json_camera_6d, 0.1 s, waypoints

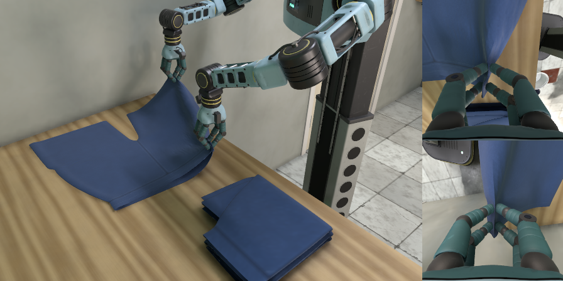R -141 -248 1527, 0 83 56, -86 28 -42, 0, tips 18 -3 131, 19 11 132, -19 11 132, -19 -6 132. L 1 2 1240, 1 83 56, 89 -26 38, 0, tips 19 1 131, 19 -15 132, -19 -22 129, -19 -6 127. Base. Camera 778, -1 -83 -56
{"right": {"position": [-0.141, -0.248, 1.527], "rotation": [0.506, 0.481, -0.716, -0.863, 0.283, -0.419], "gripper": 0.000, "thumb": [0.018, -0.003, 0.131], "index": [0.019, 0.011, 0.132], "middle": [-0.019, 0.011, 0.132], "ring": [-0.019, -0.006, 0.132]}, "left": {"position": [0.001, 0.002, 1.240], "rotation": [-0.460, -0.497, 0.736, 0.888, -0.263, 0.377], "gripper": 0.000, "thumb": [0.019, 0.001, 0.131], "index": [0.019, -0.015, 0.132], "middle": [-0.019, -0.022, 0.129], "ring": [-0.019, -0.006, 0.127]}, "base": [0.000, 0.000, 0.000]}

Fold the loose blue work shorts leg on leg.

{"right": {"position": [-0.127, -0.257, 1.522], "rotation": [0.501, 0.481, -0.720, -0.866, 0.287, -0.410], "gripper": 0.000, "thumb": [0.019, 0.029, 0.107], "index": [0.019, -0.035, 0.092], "middle": [-0.019, -0.036, 0.092], "ring": [-0.019, 0.038, 0.091]}, "left": {"position": [0.012, -0.003, 1.238], "rotation": [-0.450, -0.500, 0.740, 0.893, -0.258, 0.369], "gripper": 0.000, "thumb": [0.019, -0.030, 0.107], "index": [0.019, 0.032, 0.094], "middle": [-0.019, 0.018, 0.106], "ring": [-0.019, -0.037, 0.096]}, "base": [0.000, 0.000, 0.000]}
